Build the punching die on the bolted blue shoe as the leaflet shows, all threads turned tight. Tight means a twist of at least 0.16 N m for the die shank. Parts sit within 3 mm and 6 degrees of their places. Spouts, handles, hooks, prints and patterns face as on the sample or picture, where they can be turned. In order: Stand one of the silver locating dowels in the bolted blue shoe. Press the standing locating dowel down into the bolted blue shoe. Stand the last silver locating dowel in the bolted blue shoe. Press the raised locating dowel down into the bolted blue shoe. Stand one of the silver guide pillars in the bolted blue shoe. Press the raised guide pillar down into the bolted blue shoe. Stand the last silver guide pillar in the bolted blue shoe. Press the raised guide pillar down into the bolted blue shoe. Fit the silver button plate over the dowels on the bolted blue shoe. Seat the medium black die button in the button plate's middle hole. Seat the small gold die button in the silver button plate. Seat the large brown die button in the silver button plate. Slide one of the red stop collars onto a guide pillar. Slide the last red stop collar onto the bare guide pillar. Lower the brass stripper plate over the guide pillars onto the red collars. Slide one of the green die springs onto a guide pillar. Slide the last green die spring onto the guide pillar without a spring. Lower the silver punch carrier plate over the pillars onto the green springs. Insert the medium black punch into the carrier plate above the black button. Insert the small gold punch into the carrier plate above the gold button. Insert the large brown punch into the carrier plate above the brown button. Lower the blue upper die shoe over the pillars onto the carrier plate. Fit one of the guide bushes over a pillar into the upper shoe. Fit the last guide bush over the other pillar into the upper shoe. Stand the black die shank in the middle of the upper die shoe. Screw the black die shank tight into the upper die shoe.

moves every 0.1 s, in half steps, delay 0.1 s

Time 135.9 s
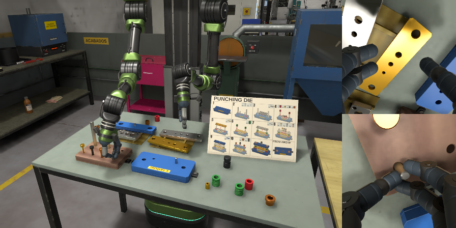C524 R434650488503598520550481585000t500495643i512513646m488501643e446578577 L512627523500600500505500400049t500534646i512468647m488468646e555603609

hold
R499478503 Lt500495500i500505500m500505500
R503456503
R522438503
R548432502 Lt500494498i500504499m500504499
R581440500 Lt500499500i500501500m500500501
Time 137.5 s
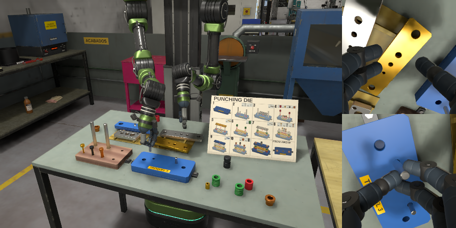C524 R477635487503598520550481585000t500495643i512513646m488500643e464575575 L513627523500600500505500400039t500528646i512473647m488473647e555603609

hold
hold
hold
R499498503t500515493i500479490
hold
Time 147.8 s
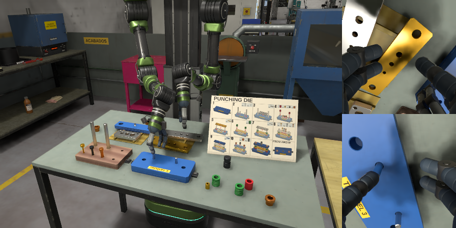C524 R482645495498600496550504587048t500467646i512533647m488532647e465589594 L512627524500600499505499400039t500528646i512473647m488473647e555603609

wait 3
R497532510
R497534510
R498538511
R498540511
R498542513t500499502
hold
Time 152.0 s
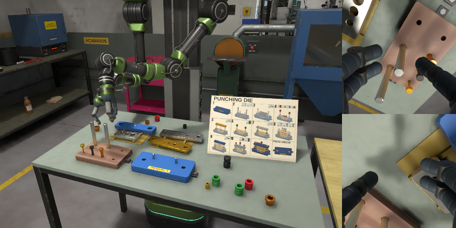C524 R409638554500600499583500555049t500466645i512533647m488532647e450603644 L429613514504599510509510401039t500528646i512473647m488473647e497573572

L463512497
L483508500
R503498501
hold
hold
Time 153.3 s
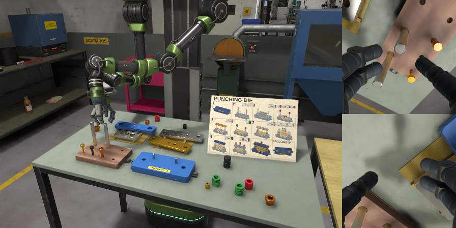C524 R408639555500600500584500555049t500466645i512533647m488532647e450603645 L420615513504599511509510401039t500528646i512473647m488473647e490565569

hold
L503510501t500495500i500505500m500506500
L503522501
L504536501500498500500t500495500i500505500m500506500
L504540501t500495500i500505500m500506500
L504538501t500495500i500505500m500506500
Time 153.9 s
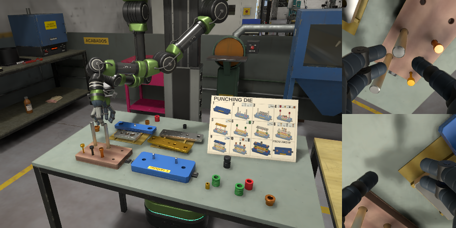C524 R408639555500600500584500555049t500466645i512533647m488532647e450603645 L420619513504599511510510401028t500523646i512477647m488479647e490565569

L503532501t500495500i500505500m500506500
L503524501t500495500i500505500m500506500
L503516503t500495500i500505500m500506500
Lt500495500i500505500m500506500
Lt500495500i500505500m500506500
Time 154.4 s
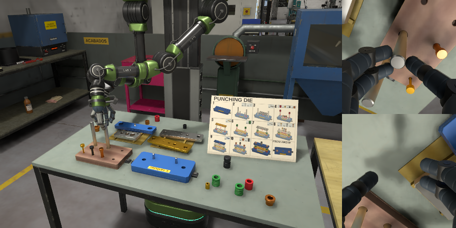C524 R408639555500600500584500555049t500466645i512533647m488532647e450603645 L420625513504599511510510401013t500516646i512484647m488488647e491565569

Lt500499500i500500499m500506500
L503500501t500499499i500502499m500502499
Lt500490495i500509496m500507496
Lt500481491i500517494m500513493
Lt500476487i500522491m500516491
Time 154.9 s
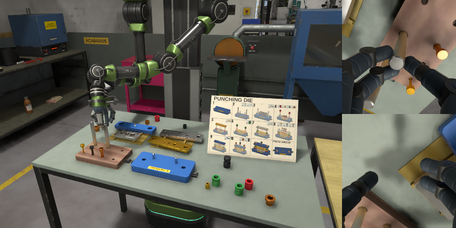C524 R408640555500600500584500555049t500466645i512533647m488532647e450603645 L420625513504599511510510401005t500512644i512485646m488496645e491565569

Lt500479489m500512494
Li500524490m500508496
Lt500481490
hold
Li500524489
L503496501
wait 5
Rt500505500i500495500m500495500 L503472503
L506448500
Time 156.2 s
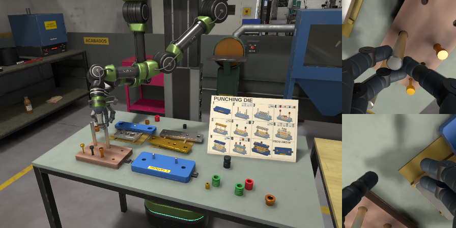C524 R408639555500600500584500555049t500466645i512533647m488532647e450603645 L420625513504599511510511401000t500509644i512484647m488503642e491565569

Rt500502500i500499500m500499500 L528426490
Rt500506499i500495499m500495499 L556420478
Rt500501500i500499500m500499500 L588428461
Rt500506499i500495499m500495499 L611442453
Rt500499500i500500501m500500501 L623456446
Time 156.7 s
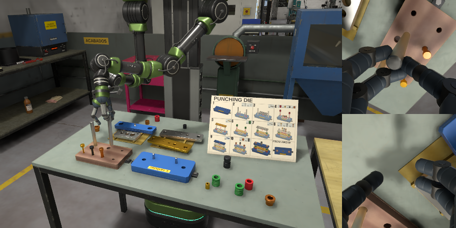C524 R408640556500600500584500555037t500472645i512527646m488527646e450603645 L429612508503599511510510401000t500509644i512484647m488503642e495569569

L629466444t500482491i500525488
L630472442
Rm500501500 L632478441
L632482441
L632486441
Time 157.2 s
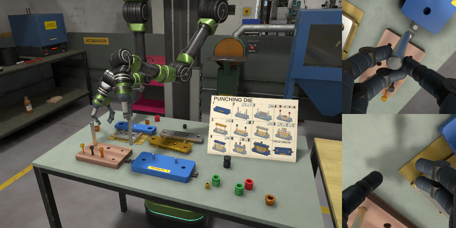C524 R408639555500600500584500555038t500472645i512527647m488527647e450603645 L455606496503599511510510401000t500509644i512484647m488503642e508578565

L632488443
L632492441
L632496441
L632498441
L631504444
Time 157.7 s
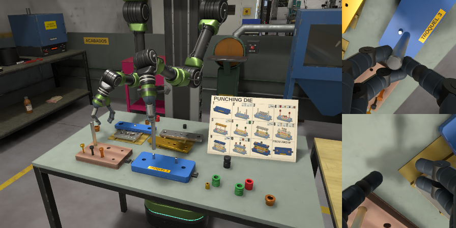C524 R408639555500600500584500555038t500472645i512527647m488527647e450603645 L482605484503599511510511401000t500509644i512484647m488503642e521583561

L627510445
L614518450
L597524458
L570530470
L544530482
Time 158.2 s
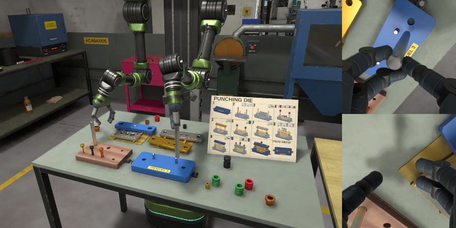C524 R408639555500600500584500555038t500472645i512527647m488527647e450603645 L505608473503599511510511401000t500509644i512484647m488503642e532585558

L523522492
L510510498
Lt500483492i500526487
hold
hold
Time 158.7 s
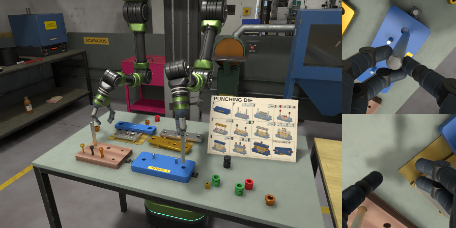C524 R408639555500600500584500555038t500472645i512527647m488527647e450603645 L509612471504599511510510401000t500510644i512484647m488503641e535585558

hold
hold
hold
L499498503
hold
hold
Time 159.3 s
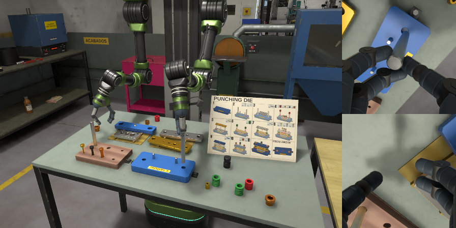C524 R408639555500600500584500555038t500472645i512527647m488527647e450603645 L510612471504599511510510401000t500510644i512484647m488503641e535586558

hold
L501510502502500499500
L501522502504500499500
L502530499506500498500
L502528499508500497500
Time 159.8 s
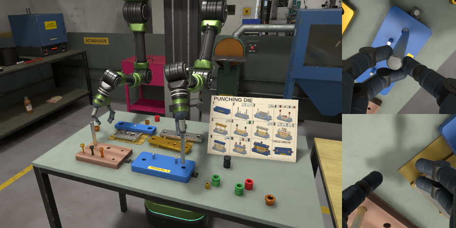C524 R408639555500600500584500555038t500472645i512527647m488527647e450603645 L509615471504599512510512401000t500510644i512484647m488503641e535585558

L502524499
L500518500
L501514502
L501510504
L501510504
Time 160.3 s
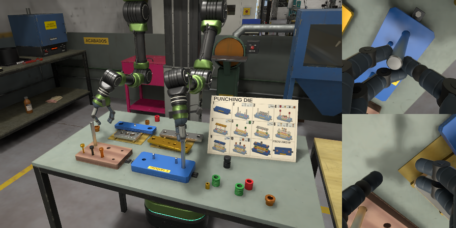C524 R408639555500600500584500555038t500472645i512527647m488527647e450603645 L509620470505599515510515402000t500510644i512484647m488503641e535585557

L501510504
L501506504
L501500502
hold
Li500527486
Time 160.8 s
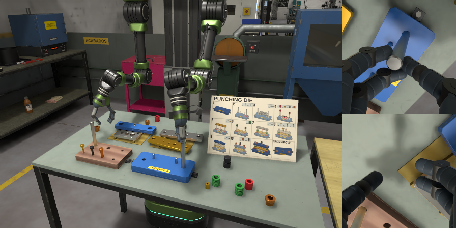C524 R408639556500600500584500555038t500472645i512527647m488527647e450603645 L509620471505599515510514402000t500510644i512485647m488503641e535585557

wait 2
Lt500487495i500521491m500505498
Lt500496498i500507497m500502499
Lt500501500i500499500m500499500
Lt500502500i500498500m500498500
Lt500503500i500497500m500497500
Lt500504500i500497500m500496500
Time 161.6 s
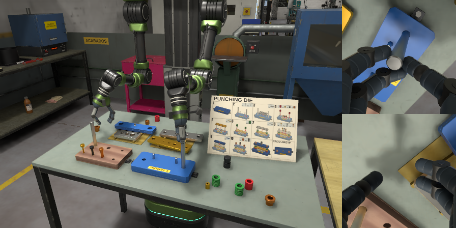C524 R408639555500600500584500555038t500472645i512527647m488527647e450603645 L509620471505599515510515402003t500512644i512482647m488502642e535585557

Lt500514501i500488500m500481503
Lt500520501i500483500m500470504
Li500488500m500473504
Li500495500m500482502
hold
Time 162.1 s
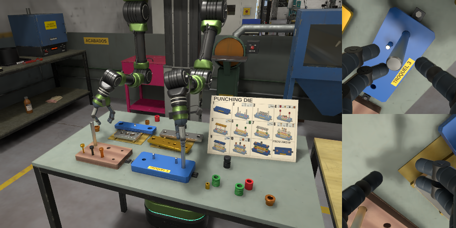C524 R408639555500600500584500555038t500472645i512527647m488527647e450603645 L509620471505599515510515402036t500528645i512469647m488481645e535585557

Lm500496500
hold
hold
Lm500499500
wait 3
L501496504
L501484504
L501468508498500501500
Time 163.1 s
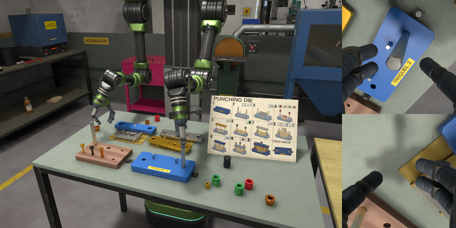C524 R408639555500600500584500555038t500472645i512527647m488527647e450603645 L509620471505599515510515402049t500534645i512467647m488468646e535585557

L501456515492502503500
L503454526489502504500
L504464539483502506500
L505478547481500507500
L503490544481500507500
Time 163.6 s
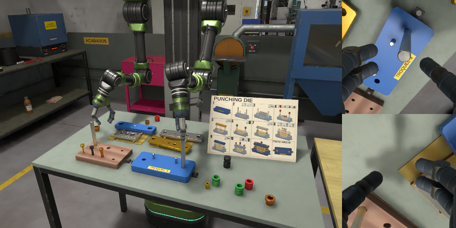C524 R408639555500600500584500555038t500472645i512527647m488527647e450603645 L510613474503599510509509401049t500534645i512467647m488468646e536588561

L502496535485500505500
L501500521
hold
hold
hold
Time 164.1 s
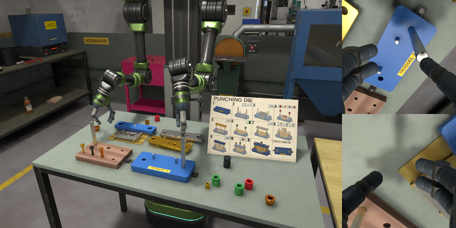C524 R408639556500600500584500555038t500472645i512527647m488527647e450603645 L510612480500600500509500400049t500534645i512467647m488468646e538593570

hold
hold
L503504503
L504510505
L501514504
L501512504
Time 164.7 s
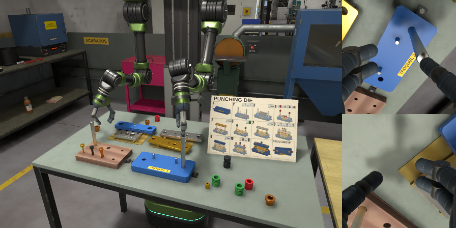C524 R408639555500600500584500555038t500472645i512527647m488527647e450603645 L510613480500600500509500400049t500534645i512467647m488468646e539593570

L501512502
L503514503
L503518503
L504522505
L502524506t500501501
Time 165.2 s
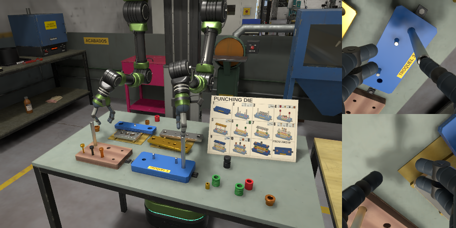C524 R408639556500600500584500555038t500472645i512527647m488527647e450603645 L510614480500600499509499400049t500533645i512467647m488468646e539593571

L502526506
L502526506t500501502
hold
hold
hold
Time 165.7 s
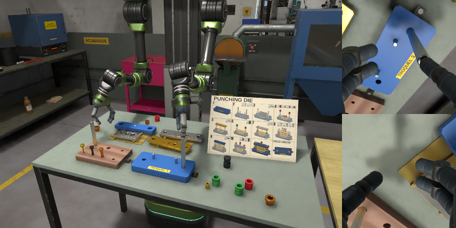C524 R408639556500600500584500555038t500472645i512527647m488527647e450603645 L510615480500600497509497400049t500534645i512467647m488468646e539594572

L502528506
L503534508
L503540508
L503544508
L503546508
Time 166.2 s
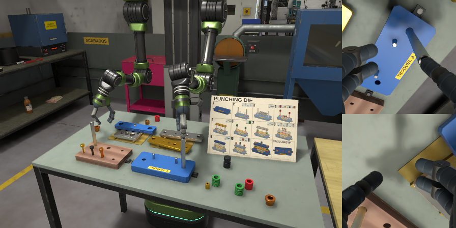C524 R408639556500600500584500555038t500472645i512527647m488527647e450603645 L510617480500600496509496400050t500534645i512467647m488468646e540594573

L503546508t500499502
L503546508
L503544508
L503542508
hold
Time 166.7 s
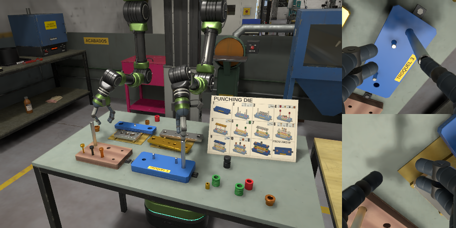C524 R408639556500600499584500555038t500472645i512527647m488527647e450603645 L510619480500600494509494401050t500534646i512467647m488468646e540595574

L505542507
Lt500498501
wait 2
L503544509
L504546511t500498502
hold
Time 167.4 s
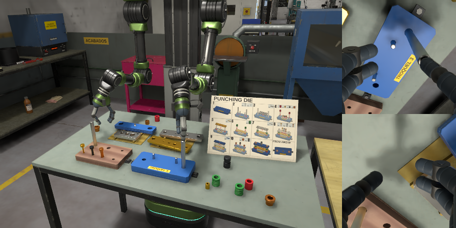C524 R408639556500600499584500555038t500472645i512527647m488527647e450603645 L510619480500600493509493401050t500534645i512467647m488468646e540595574

hold
hold
hold
R500478489502500499500 L504532505
R499454479504498499500 L503518503t500497502
R497426456506498498500 L503504501
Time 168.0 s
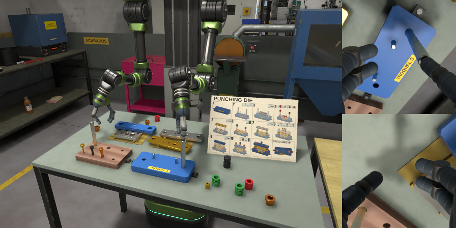C524 R408639556500600500584500555038t500472645i512527647m488527647e450603644 L510619480500600493509493401050t500535645i512467647m488468646e540595575

R496414437507498495500 L502490499
R494406415507498495500 L501470502
R492406403507498495500 L502454512
R491412393507496495500 L504458545504496501500t500500499
R491422388507496495500 L506480585504490501500t500502498
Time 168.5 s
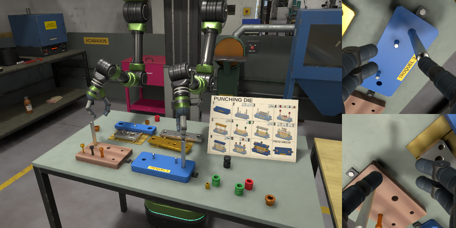C524 R407624545502600503583496556038t500472645i512527647m488527647e444601625 L510617480500600499509499400047t500532647i512467647m488468646e539594572

R492444390507496495500 L508508616504484501500
R493468400505498496500 L509524631504480501500
R495498427 L510534637504480501500
R496518455502500499500 L510540637504478501500
R499522479 L510544637504478501500
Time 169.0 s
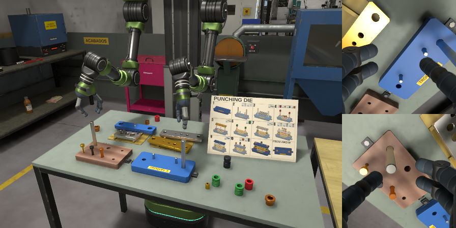C524 R405612521505599509581490557038t500472645i512527647m488527647e438593601 L511616501499600501519501402049t500533645i512467647m488468646e543599587

L510544637504478501500
L510546637504478501500
L509548635504478501500
L511550634504478501500
L510552633505478502500
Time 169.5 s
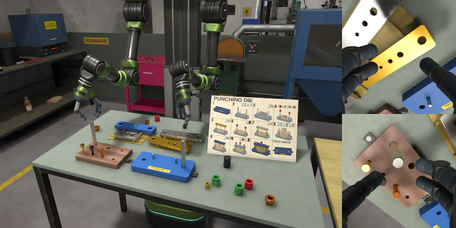C524 R405615518505599509581490557038t500472645i512527647m488527647e437592599 L513625529499600504534504406049t500534645i512467647m488468646e554603608

L510552633505478502500
L509554631505478502500
L509556629504480501500
L510558626504480501500
L510556614503482503500
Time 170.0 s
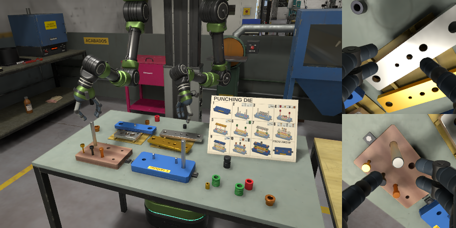C524 R405615518505599509581490557038t500472645i512527647m488527647e437592599 L515636556497600506548507413049t500534645i512467647m488468646e572600623

L510552597503484503500
L507546572503488501500
L505538549
L501524527
hold
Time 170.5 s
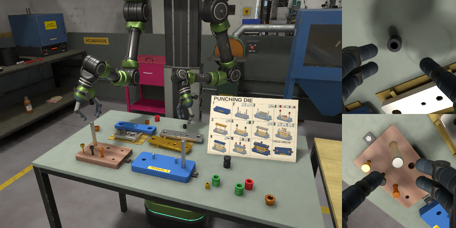C524 R405615518505599509581490557038t500472645i512527647m488527647e437592599 L516647575495600507557508418049t500534645i512467647m488468646e586596624

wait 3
L501500502
hold
R499500503 L501502502
hold
hold
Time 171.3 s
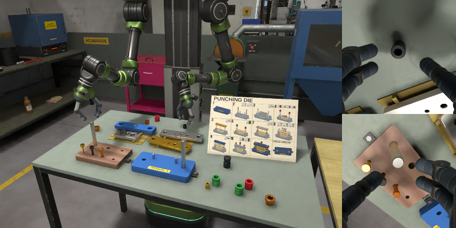C524 R404615518505599509581490557038t500472645i512527647m488527647e437592599 L516648576495600507557509419049t500534645i512467647m488468646e586596624

hold
R501510504t500503501i500495500m500495500
R501522504501500497500t500504501i500494500
R501534504i500494500m500495500
R499538503t500505500i500494500m500494500
R499538503t500506500i500494500m500495500
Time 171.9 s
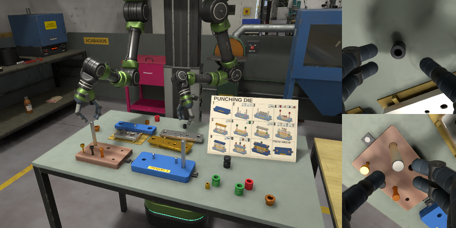C524 R405618519506599510581489557030t500475646i512522647m488523647e437593600 L516649576495600507557509419049t500534645i512467647m488468646e586596624

R501532502t500506500i500494500m500494500
R501524502t500506500i500493500m500494500
R501516502t500506500i500493500m500494500
Rt500506500i500493500m500494500
R501504502t500501500i500498499m500494500
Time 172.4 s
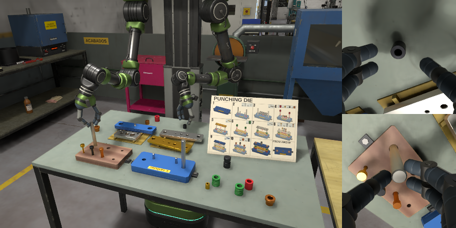C524 R404624518507599510581489557014t500484646i512514647m488515647e438594602 L516649576495600507557509419049t500534645i512467647m488468646e586596624

Rm500494500
Rm500494499
Rt500503499i500497499m500499499
Rt500512496i500491497m500494497
Rt500521490i500484493m500488493
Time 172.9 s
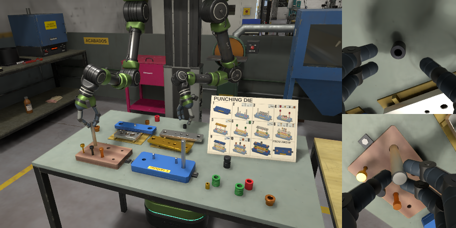C524 R404625518507599510581489557009t500484646i512513647m488507646e438594602 L516649576495600507557509419049t500534645i512467647m488468646e586596624

Rt500525487i500478490m500483492
Ri500476488m500488494
Rt500520489
Ri500474489
hold
R500496500
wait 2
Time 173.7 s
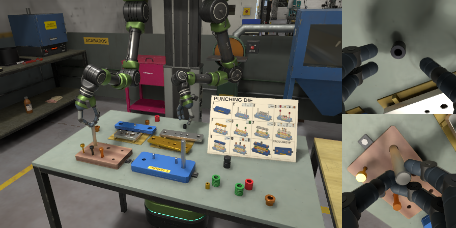C524 R404625519507599510581489557000t500490644i512514647m488496641e438594602 L516649576495600507557509419049t500534645i512467647m488468646e586596624

R501496502
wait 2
R501474502 Lt500499500i500501499m500501500
R504452501t500520490i500474488m500494497 Lt500493499i500506499m500505499
R526436489 Lt500497500i500504500m500503500
R552436474 Lt500494499i500505499m500505499
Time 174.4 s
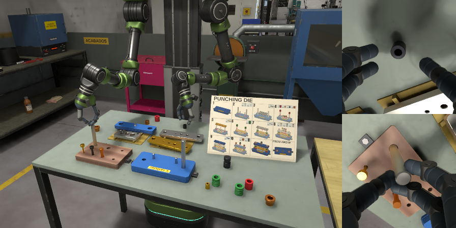C524 R404624518507599510581489557000t500490644i512514648m488496641e438593601 L516649576495600507557509419048t500533645i512468647m488468646e587596624

R581444460 Lt500486496i500512497m500512498
R601454450i500473487 L501500502t500497500i500502500m500502500
R615466443 Lt500504501i500497501m500498501
R619474441 Lt500508503
R621478441
